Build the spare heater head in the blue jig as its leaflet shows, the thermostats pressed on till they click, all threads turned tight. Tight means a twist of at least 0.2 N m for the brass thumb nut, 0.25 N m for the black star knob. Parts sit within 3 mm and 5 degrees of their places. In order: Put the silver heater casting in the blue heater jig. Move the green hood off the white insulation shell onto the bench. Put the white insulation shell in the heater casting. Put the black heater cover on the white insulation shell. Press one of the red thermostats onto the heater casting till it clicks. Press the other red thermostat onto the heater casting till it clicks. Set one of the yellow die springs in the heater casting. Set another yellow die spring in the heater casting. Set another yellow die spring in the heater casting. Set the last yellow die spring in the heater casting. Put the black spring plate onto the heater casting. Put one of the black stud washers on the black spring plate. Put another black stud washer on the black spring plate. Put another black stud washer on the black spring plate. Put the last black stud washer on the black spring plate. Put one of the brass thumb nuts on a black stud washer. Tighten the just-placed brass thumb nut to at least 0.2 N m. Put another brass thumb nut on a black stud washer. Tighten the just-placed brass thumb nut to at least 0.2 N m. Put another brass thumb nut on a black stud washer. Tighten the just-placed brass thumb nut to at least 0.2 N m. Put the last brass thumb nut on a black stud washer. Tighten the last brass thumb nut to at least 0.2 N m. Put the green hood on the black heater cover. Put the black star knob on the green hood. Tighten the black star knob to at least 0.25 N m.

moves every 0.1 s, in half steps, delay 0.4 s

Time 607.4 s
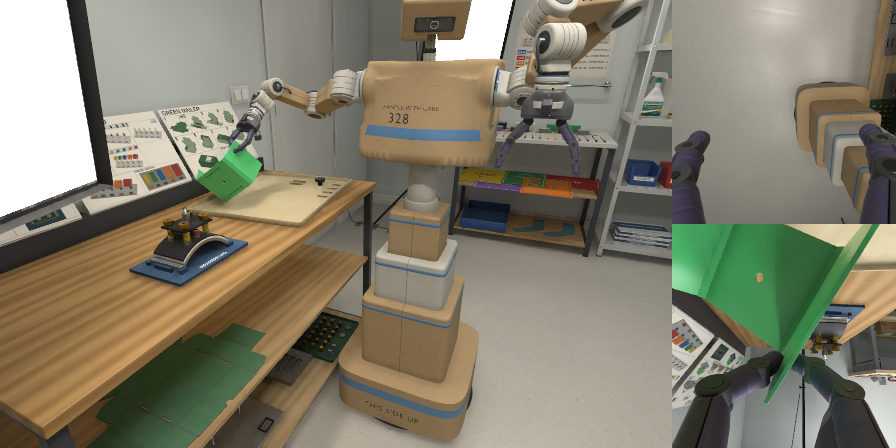C523 R409569589465561429590501457000t500492646i500507647e479539664 L606551451500600500410500543126t500575646i500426647e649471484

R530520493498500503500e531506508
R529518492498500503500e529432532
R526516495e523400537
R529516494497500500500e516418525
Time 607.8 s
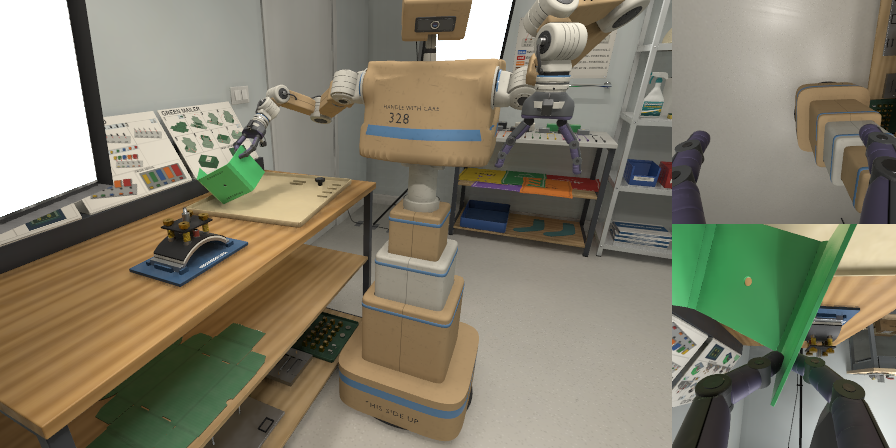C523 R414573588464558427590501457000t500493645i500507647e485544664 L606551451500600500410500543126t500575646i500426647e649471484

R529518494496500502500i500481491e509448512
R530522493496500502500e511464508
R529524492496500502500e506476505
R526524492496500502500e503488502
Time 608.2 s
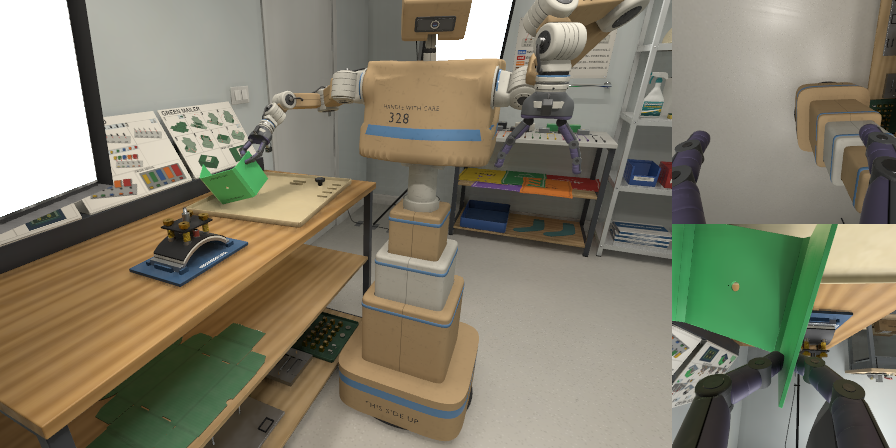C523 R420577586464557426590501457000t500493645i500507647e490530670 L606551451500600500410500543126t500575646i500426647e649471484

R524526491496500502500e500498500
R525526494496500502500e506502502
R526526499495500504500t500514492i500480490e506498502
R526522509495500504500e506490502
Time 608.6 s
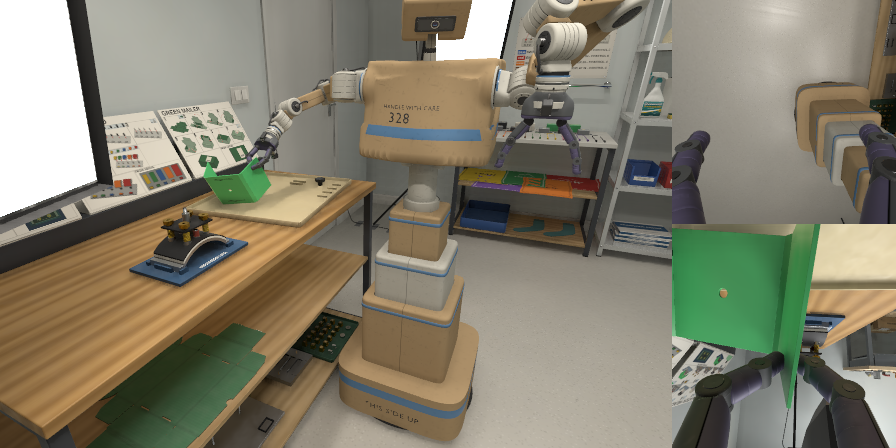C523 R426583583463554425590501457000t500494644i500507647e491525671 L606551451500600500410500543126t500575646i500426647e649471484

R523516522496500502500e503476502
R519518532497500500500e499474502
R515520531e500482500
R509516522e502490501
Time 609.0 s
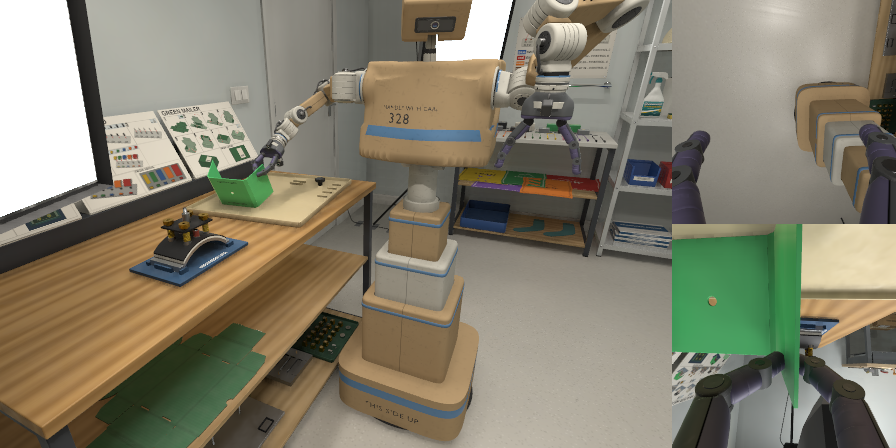C523 R430588583462550423590502456000t500494644i500508647e493524671 L606551451500600500410500543126t500575646i500426647e649471484

R504510511t500510495i500478489e496494499
Re494500498
Rt500508497i500474487
Ri500476488
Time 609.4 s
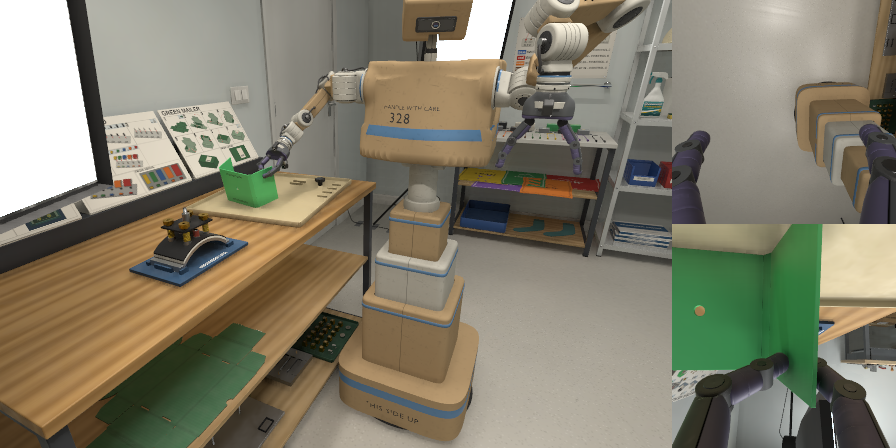C523 R433590588461549422590501456000t500497642i500510648e494519672 L606551451500600500410500543126t500575646i500426647e649471484

R498502499501500498500t500504498i500486494
Rt500501500i500499500e491496498
R500500500t500498500i500502500
Rt500496500i500504499
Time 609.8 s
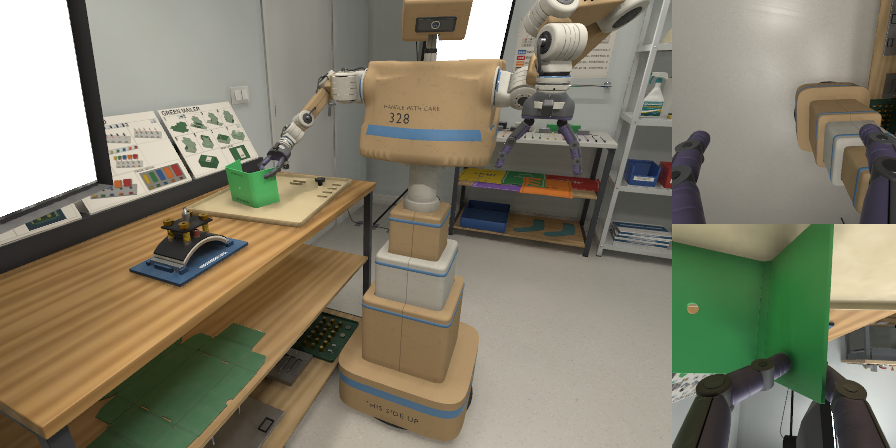C523 R433590589461549422590501456000t500498642i500510648e493519672 L606551451500600500410500543126t500575646i500426647e649471484

R500490500t500488501i500510498e490486497
R500474500t500471503i500522497e485464496
R503456500t500472503i500518498e491450496
R503436500t500485502i500511499e504440495
